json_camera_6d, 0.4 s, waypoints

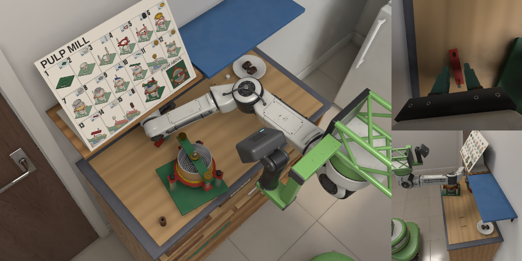R -132 13 1535, 14 33 93, 82 49 -29, 36. Base. Camera 1359, 0 -53 -85
{"arm": {"position": [-0.132, 0.013, 1.535], "rotation": [0.555, -0.806, 0.205, 0.821, 0.490, -0.293], "gripper": 0.036}, "base": [0.000, 0.000, 0.000]}

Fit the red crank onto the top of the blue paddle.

{"arm": {"position": [-0.126, 0.006, 1.539], "rotation": [0.553, -0.808, 0.205, 0.822, 0.488, -0.293], "gripper": 0.036}, "base": [0.000, 0.000, 0.000]}
